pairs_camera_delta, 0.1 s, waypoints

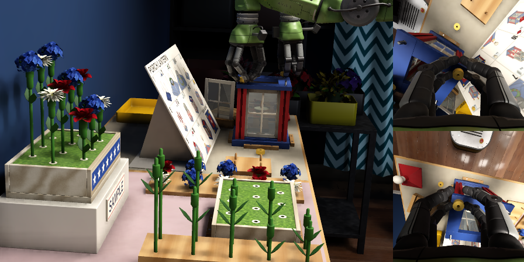R 282 -181 1968, 4 96 27, 13 26 -96, 14, tips 19 -15 147, 18 15 146, -18 17 148, -18 -18 148. L 139 -151 1844, -1 98 20, -90 8 -43, 0, tips 18 9 144, 18 -6 142, -18 -17 146, -18 17 146. Base. Camera 537, 3 -96 -26

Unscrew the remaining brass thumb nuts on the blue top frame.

R: position x=-6 y=-3 z=+10 rotation rx=+1.3 ry=-39.7 rz=-10.9 grip=-1 thumb thumb_x=+0 thumb_y=+1 thumb_z=+0 index index_x=+0 index_y=+0 index_z=+0 middle middle_x=+0 middle_y=-8 middle_z=-3 ring ring_x=+0 ring_y=+12 ring_z=-4 | L: position x=+9 y=-3 z=+9 rotation rx=+1.6 ry=-39.8 rz=-10.9 thumb thumb_x=+0 thumb_y=-1 thumb_z=+0 index index_x=+0 index_y=+1 index_z=+0 middle middle_x=+0 middle_y=+12 middle_z=-4 ring ring_x=+0 ring_y=-12 ring_z=-4 | base forward=+0 left=+0 turn_left=+0.0
